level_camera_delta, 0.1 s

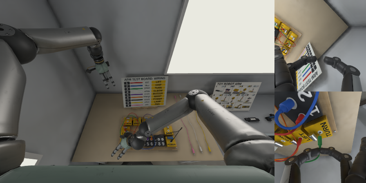R -107 719 171, -47 85 23, -36 6 -93, 0, tips 0 -9 129, 23 103 128, 0 6 131, -23 103 129. L -238 463 525, 1 100 0, -57 0 82, 16, tips 0 18 129, 23 -103 129, 0 -16 131, -23 -103 129. Base. Head 0 49. Camera 803, 0 75 66, 100 0 0

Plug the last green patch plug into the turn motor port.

R492506506500500499501t500508496i500500500m500487492r500502498 L500500500500500500499t500501500i500500500m500500500r500500500 B500500500 E501500
